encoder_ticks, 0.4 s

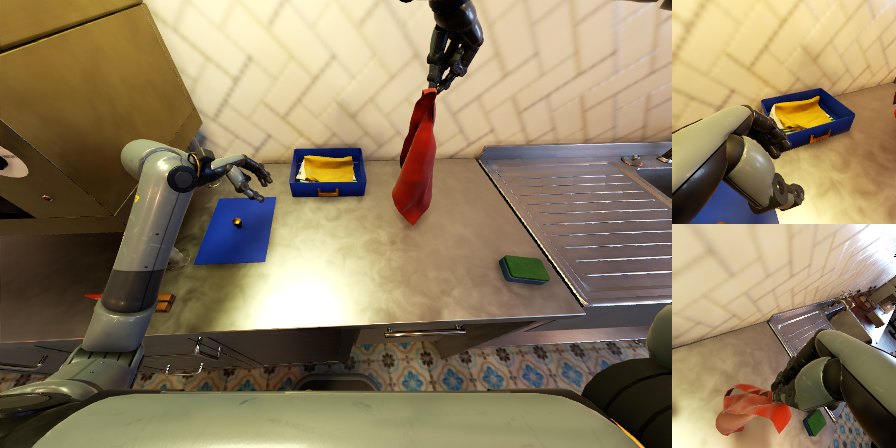R joints 124 56 -107 86 98 -95 107, 644 -208 1281, -4 8 -100, 47 -88 -10, 0, tips 17 42 124, 24 50 125, 6 48 124, -14 43 57. L joints 13 34 0 126 53 -81 41, 550 187 1078, -2 -57 -82, -100 4 0, 45, tips 17 -16 124, 26 -77 125, 6 -77 125, -13 -40 67. Torso joints 718. Base. Head 0 52. Camera 126 0 1466, 62 0 -78, 0 -100 0
3460,2690,836,3026,3158,966,3265,0,17,42,124,24,50,125,6,48,124,-14,43,57,2191,2430,2046,3476,2654,1125,2514,45,17,-16,124,26,-77,125,6,-77,125,-13,-40,67,718,0,0,2048,2047,2634

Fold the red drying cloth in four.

3515,2658,893,3054,3251,900,3313,0,22,75,108,23,32,117,6,34,116,-13,43,57,2190,2430,2046,3476,2654,1125,2514,45,17,-16,124,26,-77,125,6,-77,125,-13,-41,67,718,0,0,2048,2047,2634
